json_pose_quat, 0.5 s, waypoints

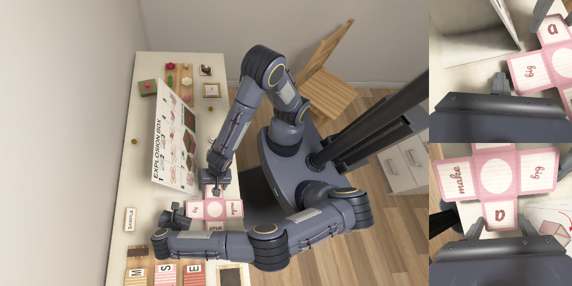R 421 -42 50, 5 17 -98, 96 -29 0, 75. L 575 2 18, -33 -47 -82, -82 57 1, 0. Base. Camera 567 146 923, -22 -39 -89, -94 32 9
{"right": {"position": [0.421, -0.042, 0.050], "rotation": [0.052, -0.800, -0.593, -0.072], "gripper": 0.075}, "left": {"position": [0.575, 0.002, 0.018], "rotation": [0.267, 0.443, -0.844, 0.137], "gripper": 0.000}, "base": [0.000, 0.000, 0.000]}

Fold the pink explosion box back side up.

{"right": {"position": [0.422, -0.043, 0.040], "rotation": [0.039, -0.800, -0.597, -0.055], "gripper": 0.071}, "left": {"position": [0.567, 0.005, 0.019], "rotation": [0.268, 0.442, -0.844, 0.142]}}
